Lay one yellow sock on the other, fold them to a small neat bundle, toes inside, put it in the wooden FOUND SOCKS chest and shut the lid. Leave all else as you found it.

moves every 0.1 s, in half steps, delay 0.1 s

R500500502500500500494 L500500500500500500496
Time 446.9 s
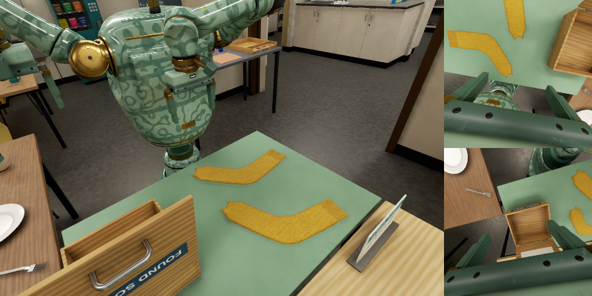C536 R395553363500600501581499559110e344490414 L474578402500600500419500441110e532513445

R498516502500492500500e484522487 L514508498
R493540503500480500491e464550470 L535522495498502498490
R490570502500468502500e455570463 L558536488494504497500
R487590504498460502491 L577546483492504497483
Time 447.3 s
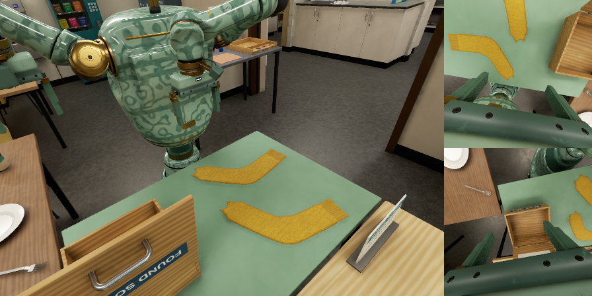C536 R394561363500600501573500569095e338498409 L481582401501600498418500443100e537516446

R487602506498454502500 L589554485492504497500
R487602506498450502490 L591556483492506497494
R491602507500446502500 L591558483493506495500
R499598504500440502493 L591556483493504495493
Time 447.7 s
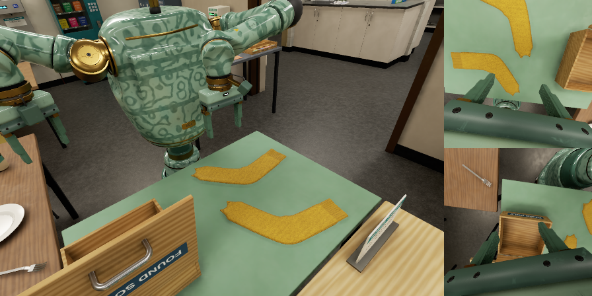C536 R391582365499600500544501590076e331514403 L499594397503600493416498446087e548526452

R525586508498438502500 L591556483492504497500
R557570512498440502496e508586432 L591556483492506497493
R582556518498446502500 L591556483493506495500
R594544520498452500496 L590554481493504495494
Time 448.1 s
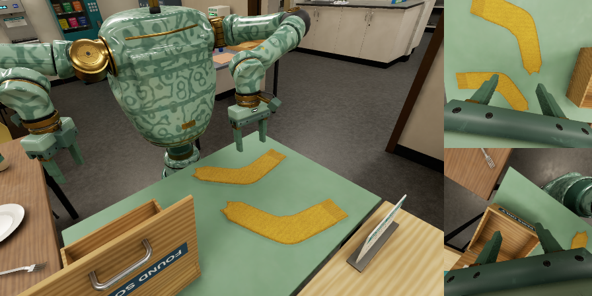C536 R402598367499600498502502600065e333532390 L518606394504599488414498449073e557537459

R598536521498460500500 L590554481492504497500
R602532523498462500497 L591554483492506497493
R606528522498464500500 L593556483492506497500
R606526522498466500497 L591554483492504497494
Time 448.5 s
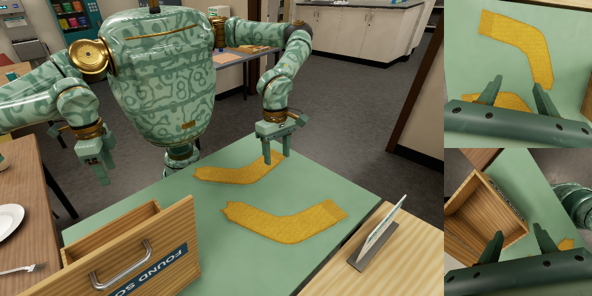C536 R422605372500600497474503597058e351564375 L537617390506598483412497453060e561547465

R606526524498468500500 L589554483490504497500
R602528523500470498497 L587554483490506497493
R600530523500470498500 L587554483490506497500
R600534523500468498496 L590554481490506497494
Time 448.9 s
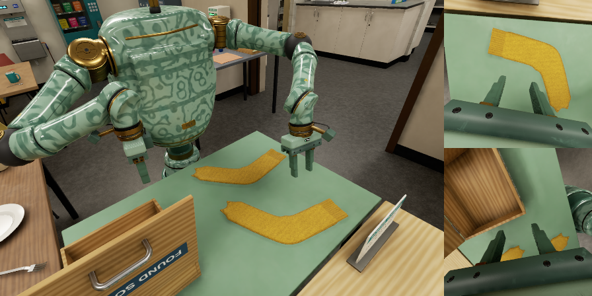C536 R444611377501600497453503588052e375577367 L556629386507597477410496456047e562557468

R596540520498468500500 L588552481490504497500
R594548520498468498497e590540507 L586552480492504497497
R590554519500470498500e582546518 L573544483492504497500
R586560517500472498497 L555532486492504499500
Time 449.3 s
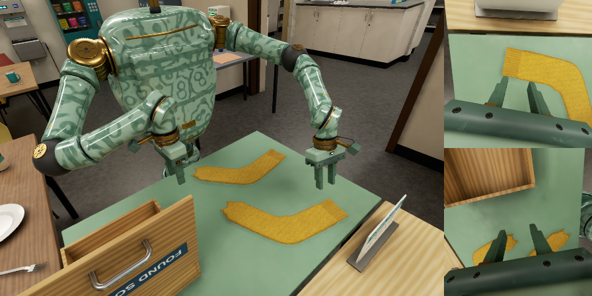C536 R464620381502600497434504575045e394586368 L574640383508596472409496459038e559565466

R584566518500472498500 L534518491
R580568518500474498500
R578568518500474498500
R576568517498474498496
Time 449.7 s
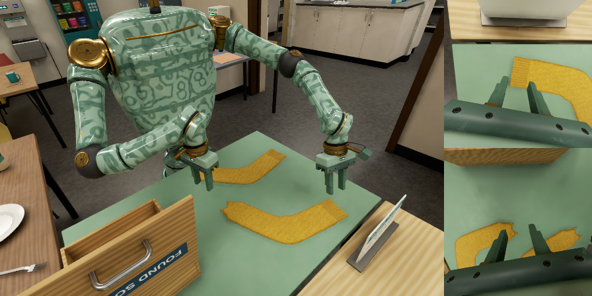C536 R481633385503600498421504561042e410597379 L578643382508595470408495460038e557567465

R567558514498478498500e554538557
R551546510500484498500e540524544
R529528506500490498500
R510514501
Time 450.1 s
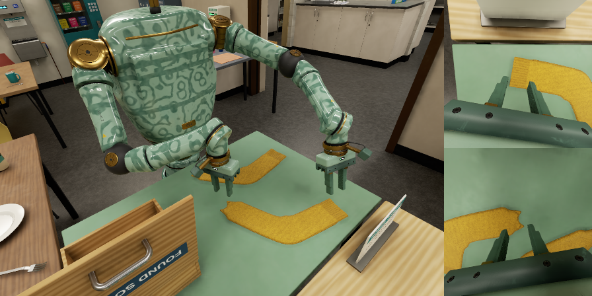C536 R493643387504600498414505550038e419602388 L578643381508595470408495460038e557567465

hold
hold
hold
hold
hold
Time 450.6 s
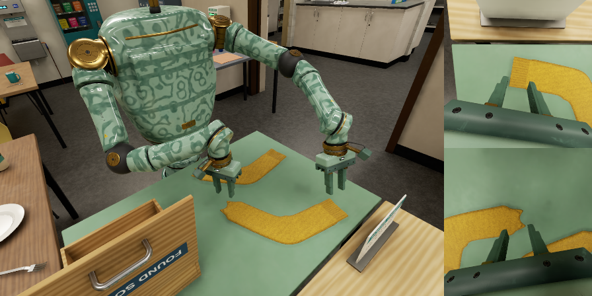C536 R493643387505600497414505550038e419603388 L578643381508595470408495460038e557567465

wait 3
Le497514504
L498498500e495528507
L498500502e491536509
Le487536506
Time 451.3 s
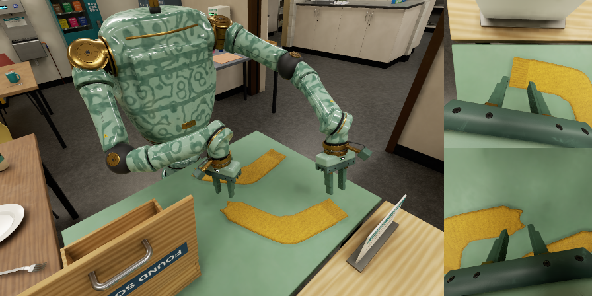C536 R493644387505600498414505550038e419603388 L578643381508595470408495460038e556572466

Le485536504
Le484536502
Le482534501
L498500500e478534499
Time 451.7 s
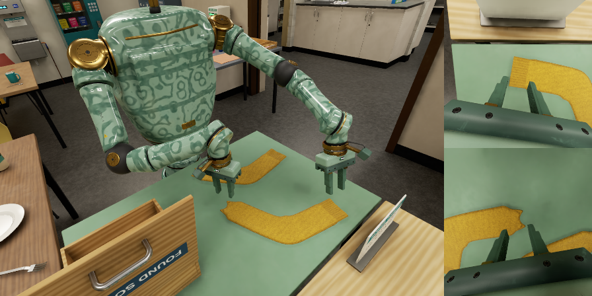C536 R493643387505600498414505550038e419603388 L578642381507595470408494460038e552579466

Le476532497
R500506500 L498508498e475526490
R505526497 L501528492e475512478
R509546495 L504546486e473500466
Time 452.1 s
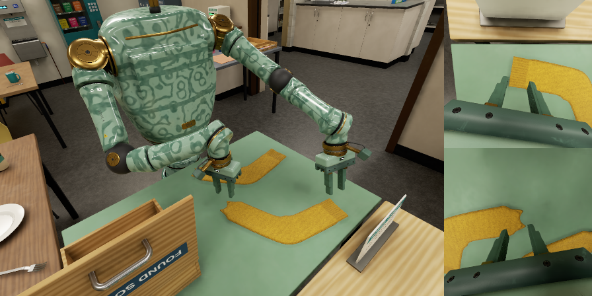C536 R493645387505600497414505550038e419603389 L578644381508595469408494460038e547584464

R509554495 L506552487
R507552497 L503550490500502498500
R502542498 L501540494
R500534500 L500534498
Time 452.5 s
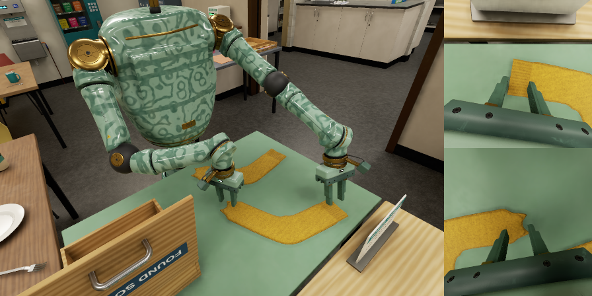C536 R495655386504600498414505550038e420605392 L579655379508595470408495461038e541582456

R500530500 L500530502
R500524500500502500500 L499524504e473478466
R500514502
L499510504
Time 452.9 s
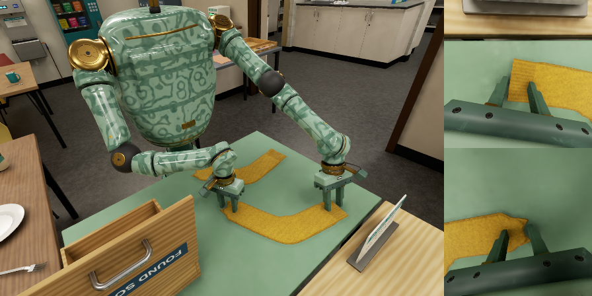C536 R495660386505600497414505551037e420606393 L579659379508595469408495461038e537577449

R500510502500500500500
hold
R502510500500500500488 L498510502502500500487
R504508499 L494508499
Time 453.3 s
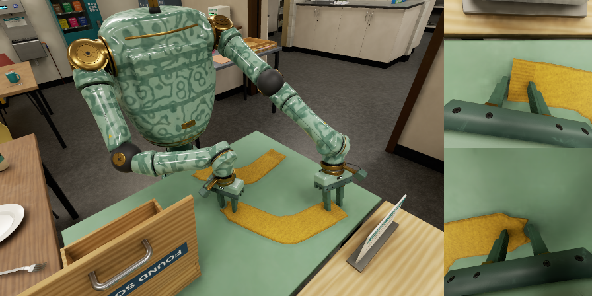C536 R495660386504600498414505550027e420606393 L579659379508595469408495461027e537577449

R511506494498502498490 L492508497502500500490e501510506
R511506494500502500490 L493506495500498500490e504514511
R509504493500500500491 L490504497500500500492e504514513
R509504493500500500492 L488504496500500500493e504514513
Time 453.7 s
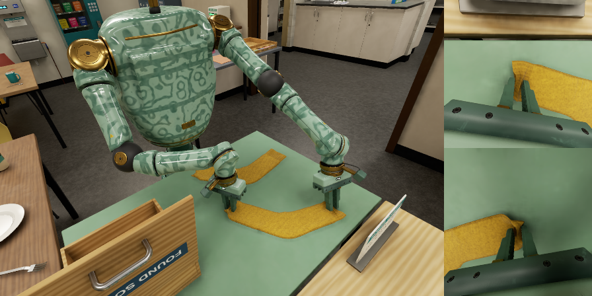C536 R497660385505600497414506551006e422605393 L578659377508595469408495460008e537579450

R507504495 L488504496e504514513
R503504496500500502495 L492504499502500500495e501508506
Le500502502
L500504502500500500500
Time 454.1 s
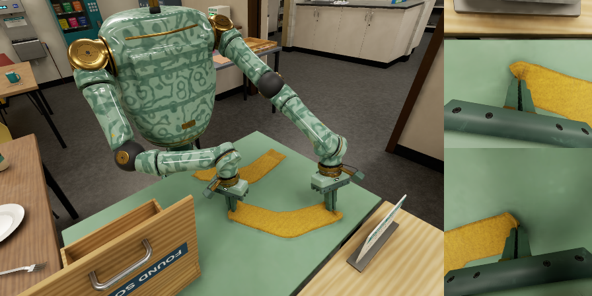C536 R498660384505600497414505550002e423605392 L576659377508595470408495461004e538580451

R498496500 L500496502
R498476500 L500476502
R500452500 L498452500
R500426500 L498426502
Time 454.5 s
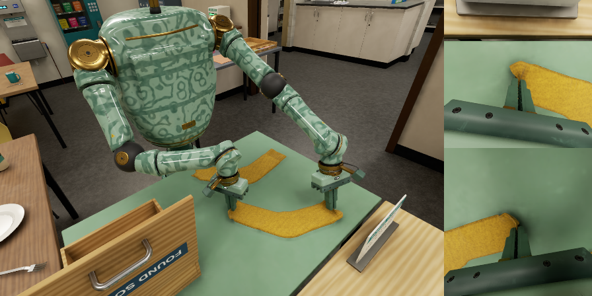C536 R498656384505600497414505550002e423604391 L576655377508595470408495461004e542583457

R500412502 L498412502
R500408502 L500408502
R500408500502500500500 L500408500
R500410498 L500410500
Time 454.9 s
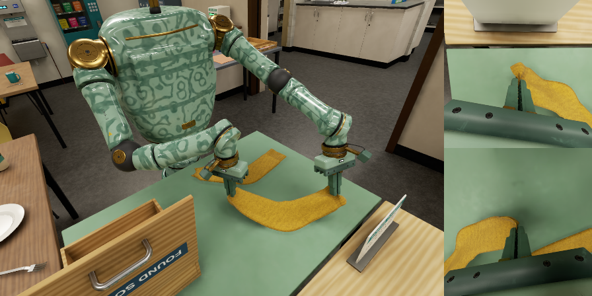C536 R498637384505600497414506550002e425599386 L576636377508595469408495461004e549581463

R500420500 L498420500
R500438502e508454463 L498438500
R500458502e503460466 L500456500
R498478500500500500500e499476480 L500480500
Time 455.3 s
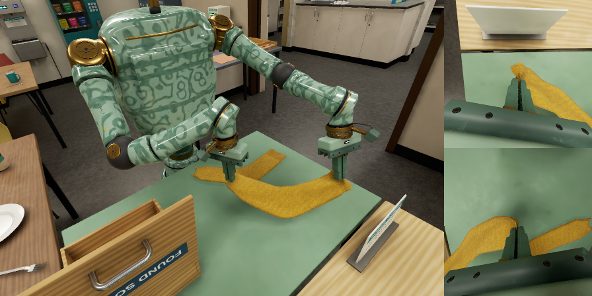C536 R498624384505600497414505550002e426590379 L576623377508595469408495461004e552577463

hold
hold
hold
hold
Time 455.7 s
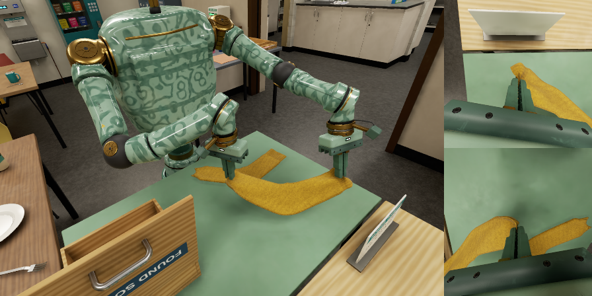C536 R498623384505600497414505551002e426589378 L576622377508595470408495461004e552576463

R500500500
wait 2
B499501502
B496505511
B491512528
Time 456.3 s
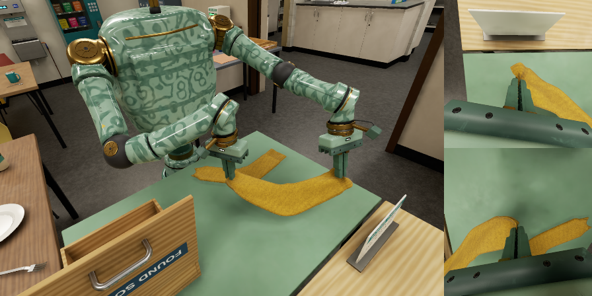C536 R498623384505600497414505550002e426589378 L576622377508595470408495461004e552576463

B484518546
B479523559
B477526564
B478525562
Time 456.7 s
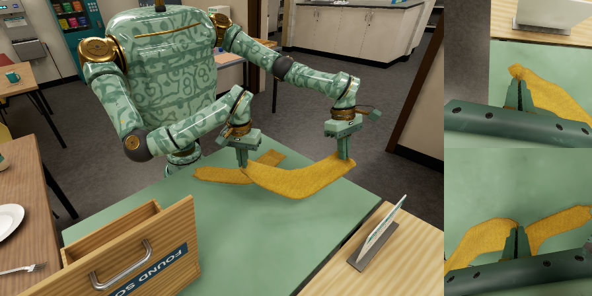C536 R513623404505600498408505538002e446589390 L592622408512595471415495448003e555576495

B482521552
B487515539
B494508520
hold
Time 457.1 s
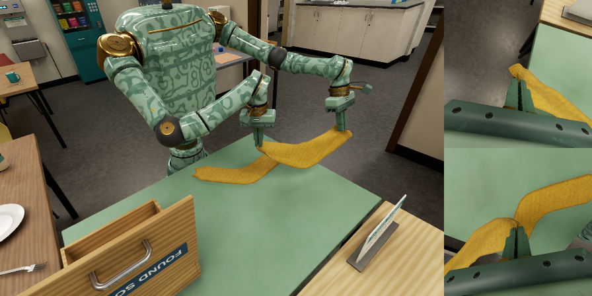C536 R525623426505600498403505525002e458589400 L603622441516595472422495437003e555576517

hold
L498500498502498500500
hold
hold
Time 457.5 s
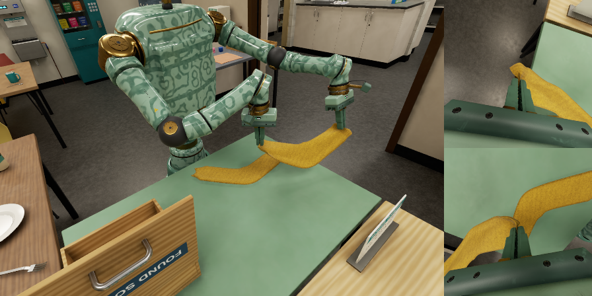C536 R525623425505600499403505525002e458589400 L602622440516595474423495436003e555576516

L500498500
hold
hold
hold
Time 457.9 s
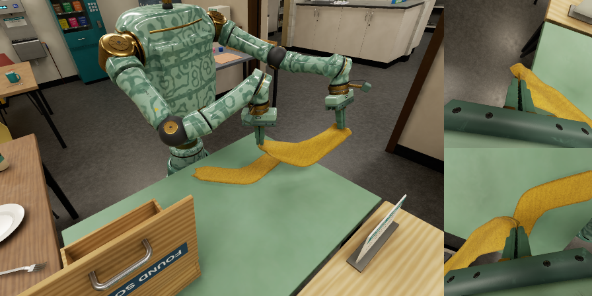C536 R525623425505600499403505525002e458589400 L603622440516595474423495436003e555576516

hold
hold
hold
R474504496 L474504498504498503500
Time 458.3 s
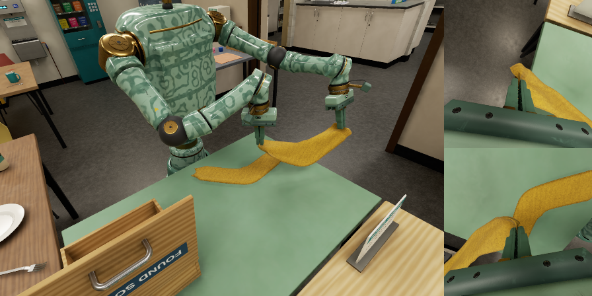C536 R525623425505600499403505525002e458589400 L603622440516595473423495436003e555576516

R447508490500498502500 L448508496507498505500
R417514484 L420514494511498506500
R404516482501496504500 L406516492513496508500
R396518481e411514461 L398520493515496510500
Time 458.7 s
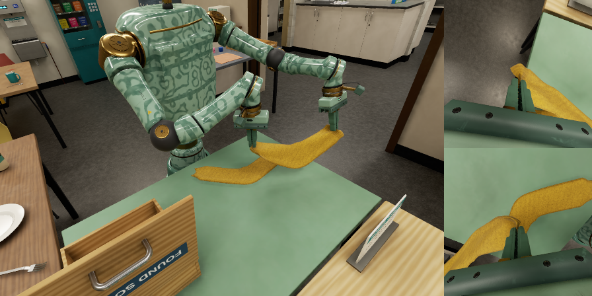C536 R514625423505600499403505524002e446591393 L591624439513597479424496435003e553580516

R394518480501496504500e408512468 L396520493517496511500
R394518480501496504500e403508474 L396520493517496511500
R394518480501496506500e400502477 L396518491515496510500
R398518481e401500483 L398518491515498510500
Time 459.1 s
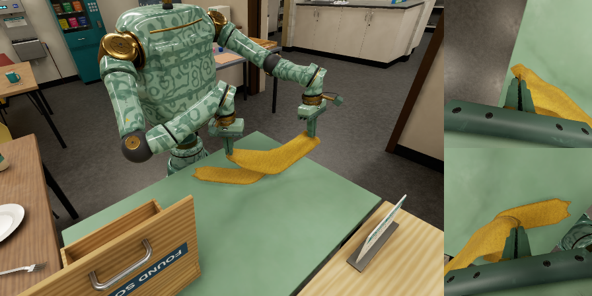C536 R492629419503600500402503521002e426593387 L570628438507599490426498433003e549584513

R404516482499498504500e402498490 L404516494515498510500
R419514486499498504500 L422514495513498508500
R441510489 L444508496507498505500
R468504495500498502500 L470504500504498503500
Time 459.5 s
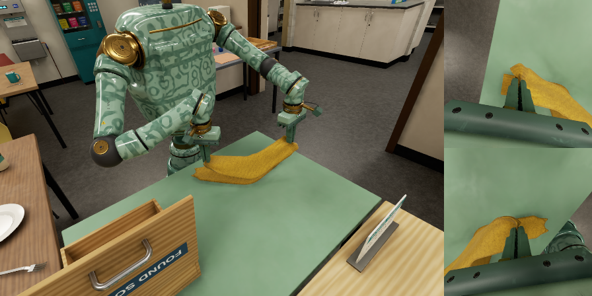C536 R474632415501600500402501520002e408593385 L552632436501600499427500432003e546586508

R490500499 L490502501
hold
R500500500
hold
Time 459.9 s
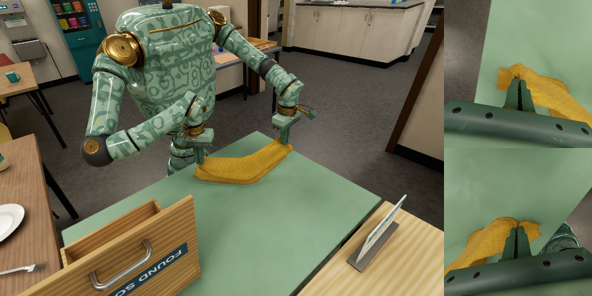C536 R471632415500600500402500519002e407592385 L549632436500600500427500431003e545586508

hold
hold
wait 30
R496522512500502500500 L497522510
R493544523 L493544517500502500500
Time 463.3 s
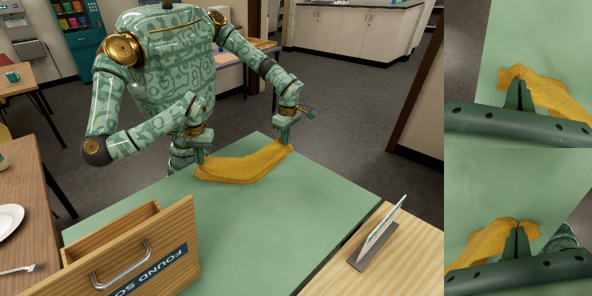C536 R471633415500600500402500519002e407593386 L549632436500600500427500431003e545587508

R489560533500502500500 L490560525
R489562537500502500500e483544544 L492560529500502500500
R488560541e483542546 L491560537500502500500
R488556541e486536542 L490556541
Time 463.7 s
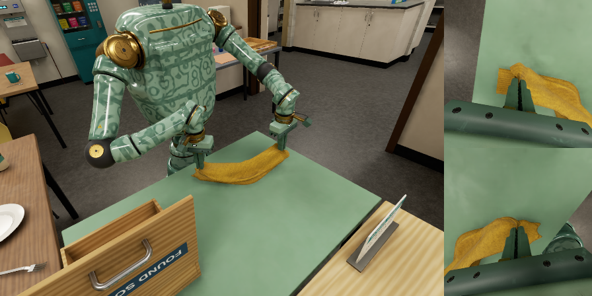C536 R469645421500600500402500521002e403602394 L548645441500600500426500432003e543594515

R490548541e489528537 L490548541
R490540541 L488540541
R491532537 L489532537
R489524533500500500518 L491524533500500500517
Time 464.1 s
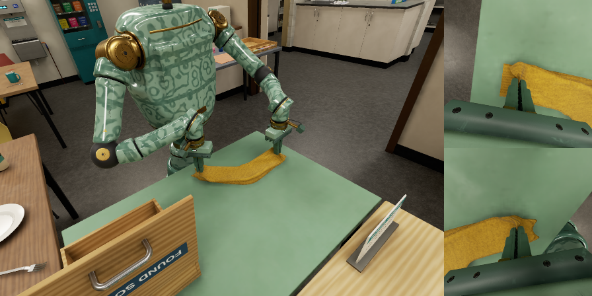C536 R467655430500600500402500521002e401607401 L545654449500600500426500433003e542598523

R485514522 L500514526
R482504512500500500532 L510504518500500500520
R481500505 L514500514
R481494503 L516496513
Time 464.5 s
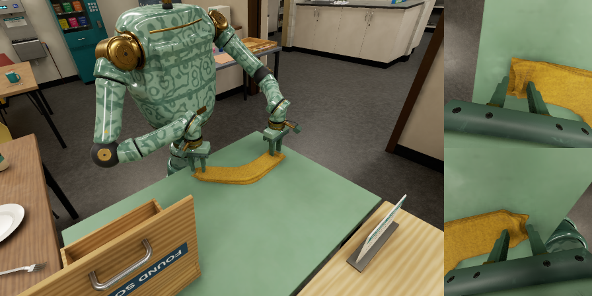C536 R464657434500600500402500521040e398607402 L546657454500600500426500433040e542599527

R490474501502500498500 L522478513
R502454498505500493514 L530456515
R512454498510500485500 L544438519
R516470498513500480500 L557432525
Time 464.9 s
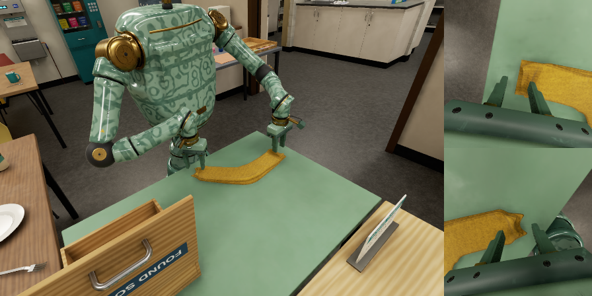C536 R463651434504600502402503521054e396604399 L552651457500600500426500433040e547595530

R512486498508500485500 L567430528502498500500
R506494499503500492500 L572430531
L576434531
L576438533
